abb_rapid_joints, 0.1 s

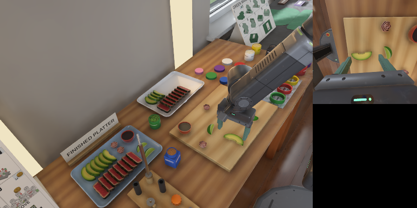R joints -27 34 110 0 35 -63, 420 113 62, 0 0 -100, 100 0 0, 83. Torso joints 465. Base. Camera 245 641 693, 53 -52 -67, -77 -63 -12
MoveAbsJ [-27.2,34.4,110.2,0.1,35.0,-62.7], vmax, fine, tool0;
g_MoveTo 82.8;
Set_torso [464.9];
Set_base [0.0,0.0,0.0];

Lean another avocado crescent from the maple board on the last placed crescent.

MoveAbsJ [-28.1,34.2,111.6,0.7,33.9,-62.9], vmax, fine, tool0;
Set_base [-0.1,0.0,0.0];
